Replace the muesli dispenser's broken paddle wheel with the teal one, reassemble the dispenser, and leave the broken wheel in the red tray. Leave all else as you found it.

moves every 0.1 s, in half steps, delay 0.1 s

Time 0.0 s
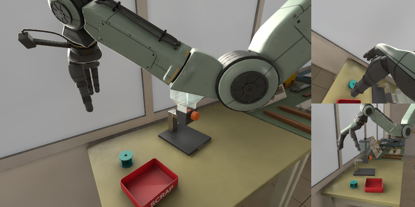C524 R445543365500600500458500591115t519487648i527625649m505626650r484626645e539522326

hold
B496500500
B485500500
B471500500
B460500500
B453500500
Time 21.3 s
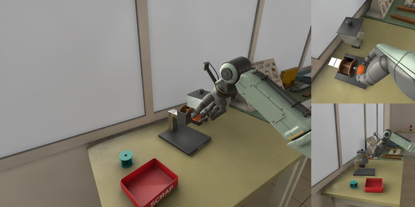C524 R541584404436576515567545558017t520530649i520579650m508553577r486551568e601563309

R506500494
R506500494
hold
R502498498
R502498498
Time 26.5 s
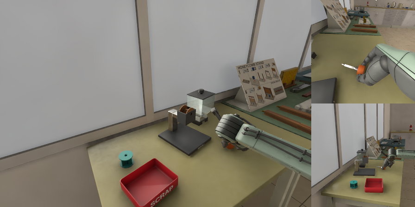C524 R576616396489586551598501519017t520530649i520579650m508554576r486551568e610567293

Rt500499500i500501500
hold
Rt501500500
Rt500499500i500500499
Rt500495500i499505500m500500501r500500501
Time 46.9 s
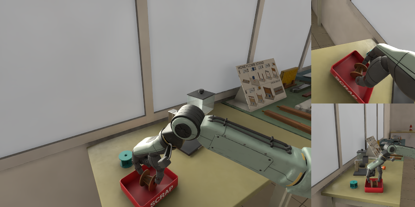C524 R488608350499600500417499555031t519521649i520590650m508553586r486548578e592563299

Rm500500502r500500501
hold
hold
R500480500t500504500i500497500
R500458500502498500500t500502500i500499500
R500444500508488502500t500506499i500495499m500500499r500501499
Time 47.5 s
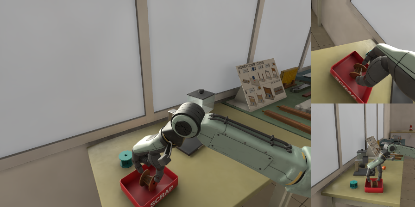C524 R488607350499600500417500555030t519522649i520590650m508552590r486548579e592563299

R500440500514476504500t500502500i500498500m501500500r500501500
R498446506520468508500m501500500
R496456512522462508500t500505499i500495499m500500499r500500499
R494472514524460508500t500501500i500498500m499500501r500499501
R492484518524460510500t500503500i500497500m499500500r500499500
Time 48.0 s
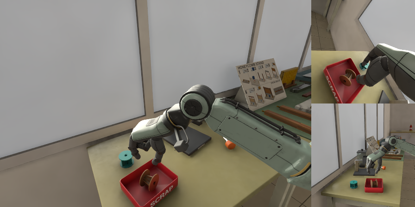C524 R487591353491598516405487529021t520528648i520585649m508552589r486549579e593564299

R490494522524462510500t500498501i500502501m500500501r500500501
R490500526524462510500i499501500
R488506530524460510500t500498500
R488512532524460510500
R490514526524462508500
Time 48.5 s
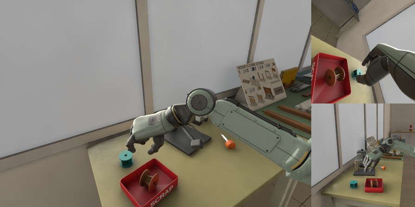C524 R483590360472591532404475487023t519527649i519586650m508552589r486548580e595564301

R492514522524462508500
R494518520524460510500
R494522520524460510500
R494528520524460510500
R494534522526460510500
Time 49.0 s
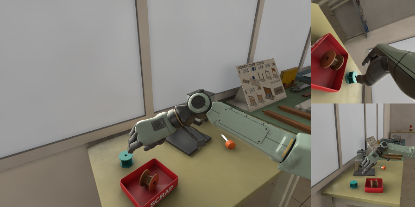C524 R480595367451579537419475447023t519527649i519586650m508552589r486549580e594562307

R494542522524462508500
R492548522522464508500
R492548520520472506500
R496542516514480504500
R498524508508488502500
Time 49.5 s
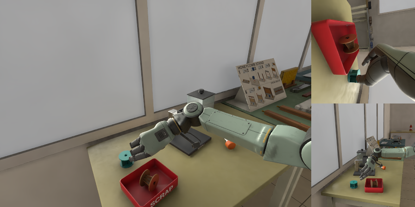C524 R477607372434567534442483420023t519527649i519586650m508552589r486549580e588558317

hold
hold
R488512504t500501500
R476526510498500498500t500505500i500496500
R472528514
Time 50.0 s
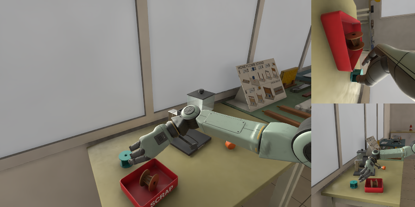C524 R475610373432566532445485418023t519527649i519586650m508552589r486549580e585556320

R474526512t500504500i501496500
R478522510t500504500i501496500
R482518508i501496500
R490510506t500504500i500496500
Rt500504500i500496500
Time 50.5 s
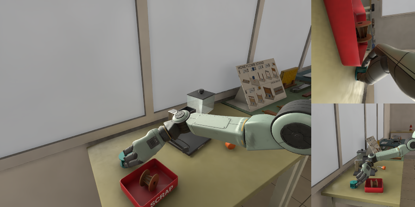C524 R468617376433567532445484418013t520534649i521580650m508552589r486549580e577550327

Rt500504500i500496500
Rt500504500i500496500
Rt499504500i500496500
Rt499504500i500496500
Rt500504500i501496500
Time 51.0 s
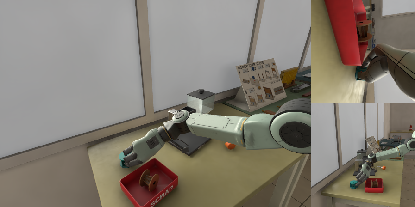C524 R468617376433567532445484418004t519540649i521574650m508552590r486549580e577550328

Rt500504500i500496500
Rt500504500i500496500
Rt500504500i500496500
Rt500504500i501495500
Rt500504500i501495500
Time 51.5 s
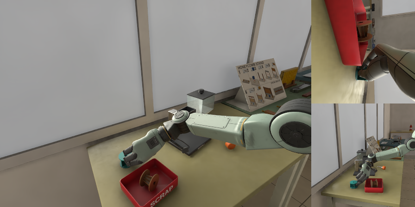C524 R468617376433567532445484418000t519546649i522568650m508552590r486549580e577550328

Rt500504500i501495500
Rt500503499i500497499
R500500500t501507497i501494497m500500497r500500497
Rt501510496i501491496m500499496r500500496
hold
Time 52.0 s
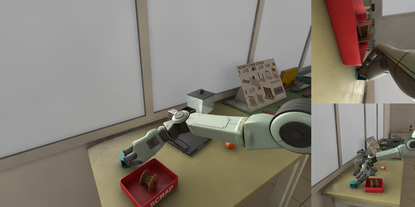C524 R468617376433567532445484418000t519548648i522565650m508552588r486549578e577550328

Ri501490497m500500496r500500497
Rm500500496r500500497
Rm500500496r500500497
Rm500500496r500501497
Rm500500496r500501497
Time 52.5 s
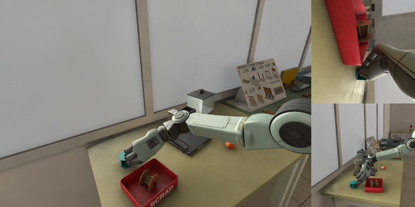C524 R468617376433567532445484418000t519548648i522565650m508552582r486549573e577550328

hold
Rm500501497r500501497
hold
R500496500
R500480500t502509497m500501498r500501498
R500458500500502500500
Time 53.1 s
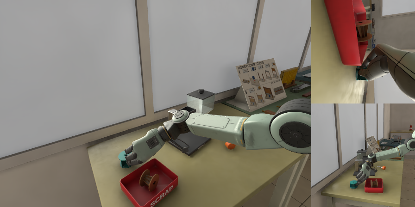C524 R468616376433567532445484418000t519548648i522565650m508553577r486550569e577550328

R502438502496508496500
R506428504490516490500
R510420508486522490500
R518418512484528490500
R522420516482532488500
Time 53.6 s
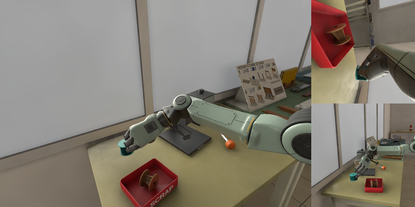C524 R470600378441573535436483426000t520548648i522565650m508554575r486551567e581554322

R520432514478536486500
R516442514476540486500
R514452514474542488500
R516458516472544490500
R518462516472546492500
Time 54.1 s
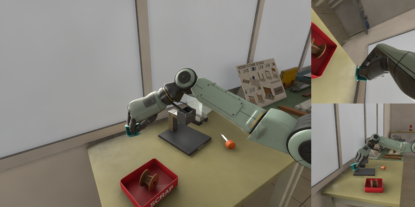C524 R476582382464586535412480457000t520548648i522565650m508554575r486551567e582555320

R518464516474548494500
R520468516476548496500
R520472516476548498500
R522474516478548500500
R524474518480550502500
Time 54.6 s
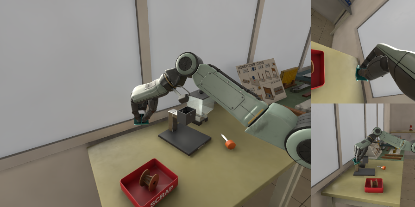C524 R483573386482595524402480506000t520548648i522565650m508554575r486551567e581555320

R526478518480550504500
R526478518480550506500
R528480518482550508500
R528482518484550510500
R530482518484550510500
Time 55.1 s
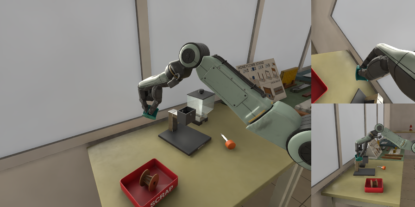C524 R489567390486598513415481550000t520548648i522565650m508554575r486551567e582555319

R532484518486550512500
R532486518486548514500
R534486520488548516500
R534486520490550516500
R534488518490550516500
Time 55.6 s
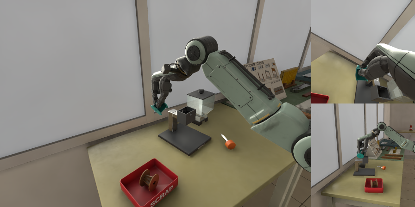C524 R499562396476597507456483588000t520548648i522565650m508554575r486551567e583557317

R534490518492550518500
R536492518492550518500
R536494516494548520500
R534494518496548520500
R534498516496550520500
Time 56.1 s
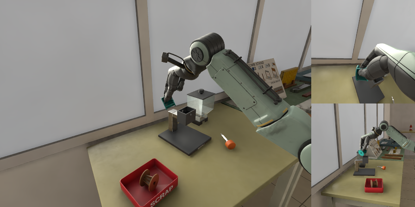C524 R508559401463592513504487599000t520548648i522565650m508554575r486551567e585558315

R534500516498550520500
R534504516500548520500
R534506516500548520500
R536510518502550520500
R536514518504550520500
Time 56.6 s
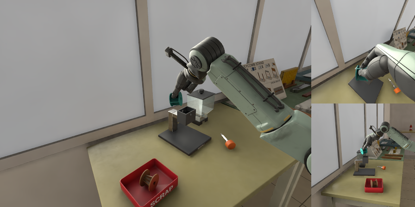C524 R518559407455584532551495586000t520548648i522565650m508554575r486551567e586559312

R538520520506550518500
R538526520506548514500
R534528518506540508500
R526524516504528504500
R514514508502514500500
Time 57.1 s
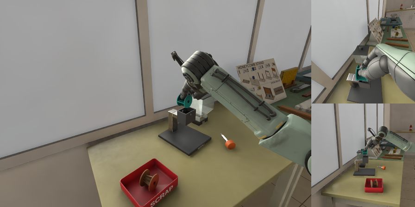C524 R528564413462575555584502555000t520548648i522565650m508554575r486551567e586559312

hold
hold
hold
R500506500500500498500
R500514500502500496500
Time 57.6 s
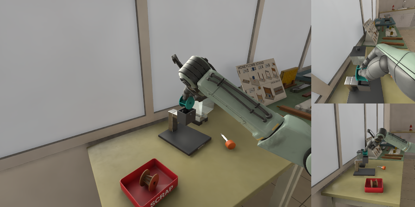C524 R530566415466574558587502549000t520548648i522565650m508554575r486551567e585559312

R500520500
R500522500
R500524500
R500526500
R500526498
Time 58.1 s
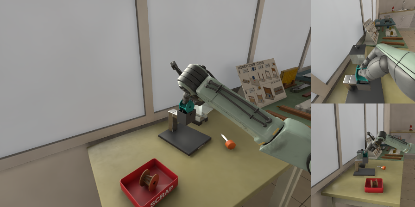C524 R530572415467574559587500549000t520548648i522565650m508554575r486551567e586559311

R500524498
R500520500
R502516500
R502514500
R500512500
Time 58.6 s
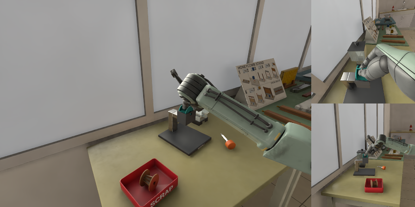C524 R530578415467574559587500549000t520548648i522565650m508554575r486551567e588560310

hold
hold
hold
Rt501505499i501495499
Rt501500500i500499500
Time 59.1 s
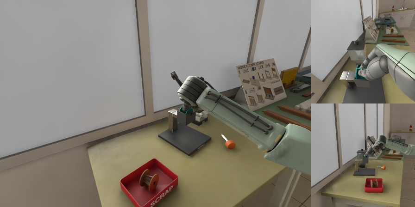C524 R530579414467574559587500549000t520548648i522565650m508554575r486551567e588560310

R500500500t500499500i500501500
hold
Rt500499500i500501500
Ri500501500
Rt500495499i499506499m500500501r500500501
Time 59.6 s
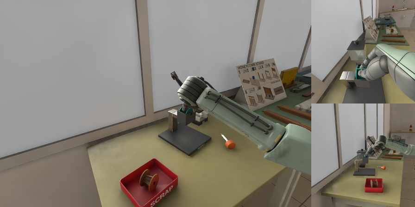C524 R530579415467574559587500549000t519546649i522566651m508554575r486551567e588560310

Rt500492500i498510500m500500502r500498506
Rt500492500i499509500m500499508r500499506
Rm500497508r500499506
Ri500501500m500499509r500499506
Rm500501505r500499506
